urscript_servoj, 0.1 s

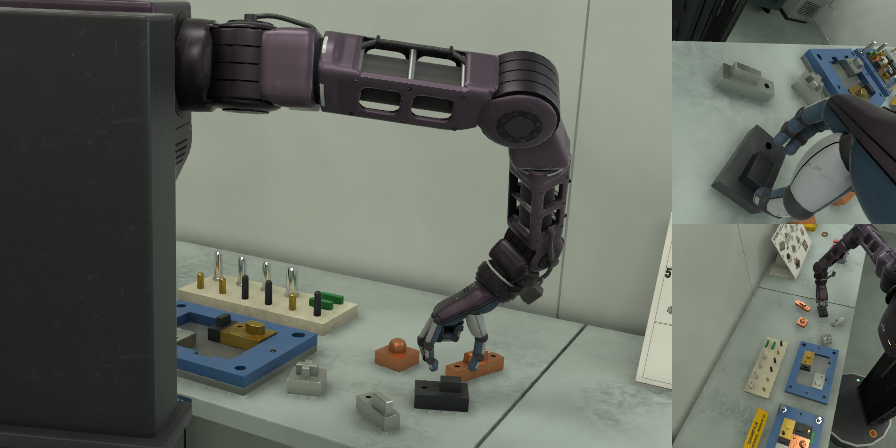R joints 79 90 -132 86 142 -54 -133, 227 -425 881, 1 0 -100, -4 100 0, 40, tips 13 13 104, 20 66 105, 6 65 105, -8 34 56, -18 33 50. Torso joints 779. Base. Camera -949 -392 1371, 96 11 -25, 13 -99 3
servoj([1.3839, 1.5728, -2.3083, 1.4982, 2.4804, -0.9488, -2.3241])
rq_move(128)
set_thumb([0.013, 0.013, 0.104])
set_index([0.020, 0.066, 0.105])
set_middle([0.006, 0.065, 0.105])
set_ring([-0.008, 0.034, 0.056])
set_little([-0.018, 0.033, 0.050])
set_torso([0.779])
set_base([0.000, 0.000, 0.0000])

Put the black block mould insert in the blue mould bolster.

servoj([1.3782, 1.5622, -2.3123, 1.4877, 2.4957, -0.9505, -2.3374])
set_middle([0.005, 0.066, 0.105])
set_base([0.000, 0.000, 0.0002])
